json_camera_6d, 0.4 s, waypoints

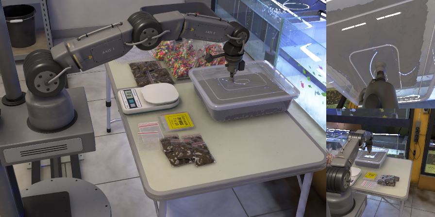R 257 -98 1533, 1 83 56, -26 -54 80, 0. Base. Camera 850, 1 -83 -56
{"arm": {"position": [0.257, -0.098, 1.533], "rotation": [-0.965, 0.151, -0.216, -0.263, -0.538, 0.801], "gripper": 0.000}, "base": [0.000, 0.000, 0.000]}

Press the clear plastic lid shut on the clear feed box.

{"arm": {"position": [0.258, -0.078, 1.546], "rotation": [-0.965, 0.147, -0.219, -0.264, -0.536, 0.802], "gripper": 0.000}, "base": [0.000, 0.000, 0.000]}
